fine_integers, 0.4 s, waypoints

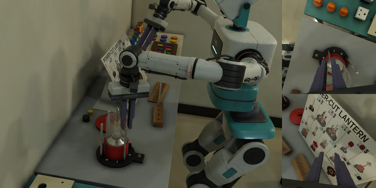R 471 -221 241, 43 32 -85, 60 -80 0, 30. L 505 414 182, 1 -1 -100, 94 34 0, 13. Base. Camera 475 1348 819, -1 -88 -48, -100 -3 7
47052,-22126,24099,-27116,-9073,-7828,3030,50520,41396,18211,17935,25682,-56,1262,0,0,0

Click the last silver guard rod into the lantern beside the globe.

47061,-22113,24106,-27115,-9076,-7823,3030,49318,37629,21042,18797,25104,-19,2162,-5,4,3
